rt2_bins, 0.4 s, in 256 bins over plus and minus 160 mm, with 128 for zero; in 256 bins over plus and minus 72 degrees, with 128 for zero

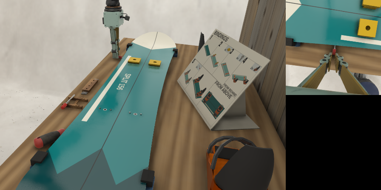R 656 -742 -5, -1 -8 -100, -100 2 1, 12. Base. Camera -760 -1088 483, 88 11 -46, 15 -99 7

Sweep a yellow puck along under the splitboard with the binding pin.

0 127 104 127 128 128 128 255 128 128 128
